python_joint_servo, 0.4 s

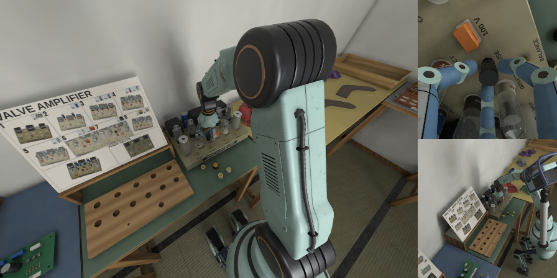R joints 10 18 103 2 50 -132, 452 -78 93, -1 0 -100, -52 86 0, 30, tips 0 -23 147, 21 11 147, -20 11 147. Torso joints 184. Base. Camera 43 170 629, 55 -34 -77, -52 -85 0
arm.servo_j([0.166, 0.309, 1.789, 0.037, 0.864, -2.301])
arm.gripper.move(0.030)
arm.move_thumb(0.000, -0.023, 0.147)
arm.move_index(0.021, 0.011, 0.147)
arm.move_middle(-0.020, 0.011, 0.147)
torso.move(0.184)
base.move(0.000, 0.000, 0.000)

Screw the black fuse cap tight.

arm.servo_j([0.167, 0.310, 1.789, 0.037, 0.865, -2.261])
arm.gripper.move(0.007)
arm.move_thumb(0.000, -0.015, 0.147)
arm.move_index(0.017, 0.010, 0.147)
arm.move_middle(-0.013, 0.007, 0.147)
